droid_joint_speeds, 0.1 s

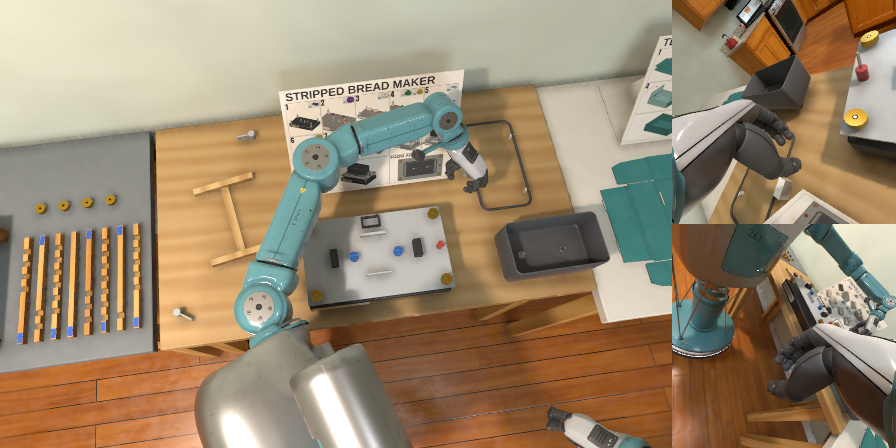R joints 102 52 -80 86 124 -89 -73, 502 -237 141, 0 0 -100, -33 95 0, 26, tips 15 26 124, 24 68 126, 7 67 125. L joints 106 48 -91 59 120 -70 -54, 635 322 120, -1 0 -100, -50 87 1, 30, tips 15 -24 124, 24 -69 126, 7 -70 125. Torso joints 213. Base. Camera 149 57 1195, 15 28 -95, 87 -49 0

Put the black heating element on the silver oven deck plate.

[0.00, 0.00, 0.00, 0.00, 0.00, 0.00, 0.00, 0.72, 0.000, 0.000, 0.000, 0.000, 0.000, 0.000, 0.000, 0.000, 0.000, -0.06, -0.06, -0.04, -0.19, -0.20, 0.36, 0.54, 0.68, 0.000, 0.000, 0.000, 0.000, 0.000, 0.000, 0.000, 0.000, 0.000, 0.000, 0.000, 0.000, 0.00]
